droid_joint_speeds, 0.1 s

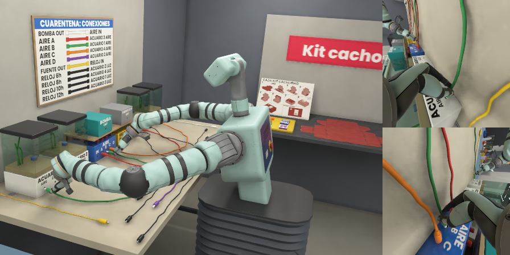R joints 85 47 -72 79 91 -43 -48, 681 -80 844, 66 -8 -74, -7 98 -17, 0, tips 14 32 104, 14 48 105, 6 37 55. L joints 63 68 -47 72 120 -55 -86, 678 357 848, 65 16 -75, -4 98 17, 0, tips 9 -31 105, 14 -46 106, 6 -37 54. Torso joints 166. Base. Camera -148 1313 1501, 29 -91 -30, -94 -33 7

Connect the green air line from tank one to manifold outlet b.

[0.09, -0.10, -0.04, -0.15, 0.02, -0.13, 0.18, 1.00, 0.000, 0.000, 0.000, 0.000, 0.000, 0.000, 0.000, 0.000, 0.000, 0.05, -0.03, -0.06, -0.01, -0.12, 0.08, 0.17, 1.00, 0.000, 0.000, 0.000, 0.000, 0.000, 0.000, 0.000, 0.000, 0.000, 0.000, 0.000, 0.000, 0.00]
